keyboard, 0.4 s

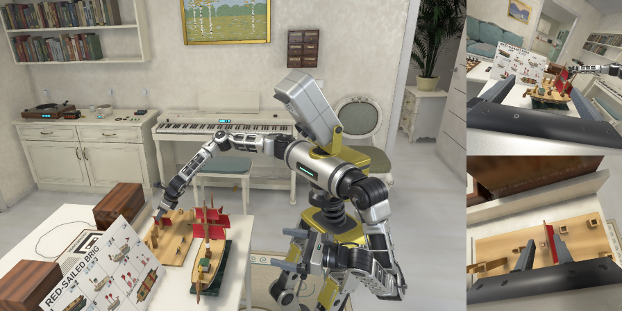R -384 876 1269, -52 85 9, 17 0 99, 37. L 110 622 728, -91 7 41, 40 -13 91, 110. Base. Camera 1725, -2 42 91, 100 4 0

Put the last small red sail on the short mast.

R> a2 f3
